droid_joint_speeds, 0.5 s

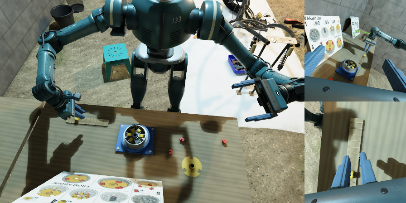R joints 62 63 -59 89 -81 93 -84, 455 -326 947, -11 35 -93, 95 32 1, 18. L joints 35 51 1 90 -52 80 -42, 485 290 1186, 28 -96 -7, -94 -28 18, 110. Torso joints 405. Base. Camera 858 13 1703, -55 -3 -83, -9 100 2

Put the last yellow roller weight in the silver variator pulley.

[-0.37, 0.28, 0.11, -0.40, 0.49, -0.29, -0.28, 0.84, 0.00, 0.00, 0.00, 0.00, 0.00, 0.00, 0.00, 0.00, 0.000, 0.000, 0.000, 0.000]
